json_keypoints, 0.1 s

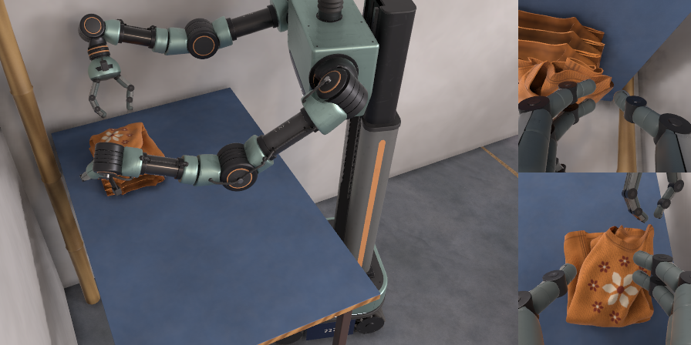R 651 -38 211, -18 61 -77, 96 29 0, 59, tips 0 -39 145, 12 38 147, -12 38 147. L 705 122 116, 26 -63 -73, 91 42 -3, 18, tips 0 18 146, 12 -17 147, -12 -17 147. Base. Camera 437 1337 1201, -11 -72 -68, -99 15 0
{"right": {"points": [672.6, -111.2, 303.7, 612.9, -49.6, 210.9, 689.0, -26.9, 211.0], "thumb": [0.0, -38.8, 145.3], "index": [11.5, 37.6, 146.5], "middle": [-11.5, 37.8, 146.6]}, "left": {"points": [673.6, 197.9, 204.0, 722.2, 130.3, 115.5, 687.4, 114.4, 116.8], "thumb": [0.0, 18.1, 145.5], "index": [11.5, -17.3, 146.7], "middle": [-11.5, -17.1, 147.1]}, "base": [0.0, 0.0, 0.000]}

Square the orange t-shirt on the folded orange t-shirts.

{"right": {"points": [672.4, -111.1, 303.8, 612.5, -49.5, 210.9, 689.2, -26.7, 211.0], "thumb": [0.0, -39.1, 145.3], "index": [11.5, 38.0, 146.6], "middle": [-11.5, 38.2, 146.7]}, "left": {"points": [662.0, 211.9, 210.8, 709.2, 143.4, 122.2, 674.3, 128.2, 123.6], "thumb": [0.0, 18.4, 145.7], "index": [11.5, -17.4, 146.9], "middle": [-11.5, -17.3, 147.2]}}
